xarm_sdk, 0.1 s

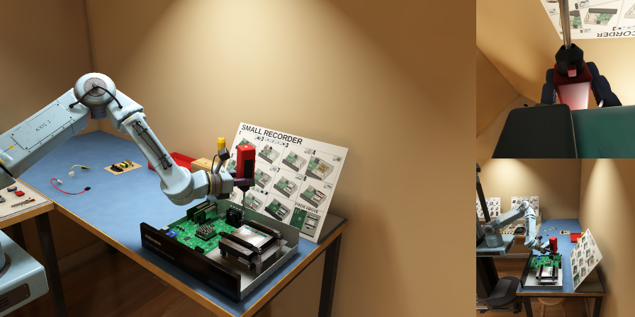R 651 -356 212, 86 -51 -6, 51 86 0, 41. Base. Camera -118 -935 656, 72 58 -37, 63 -78 2
arm.set_servo_cartesian([650.6, -356.3, 211.7, -177.4, 86.4, 152.0])
arm.set_gripper_position(488)
base.move(0.0, 0.0, 0.0)

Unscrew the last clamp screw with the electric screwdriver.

arm.set_servo_cartesian([648.6, -355.2, 200.7, -177.4, 86.4, 152.5])
arm.set_gripper_position(376)
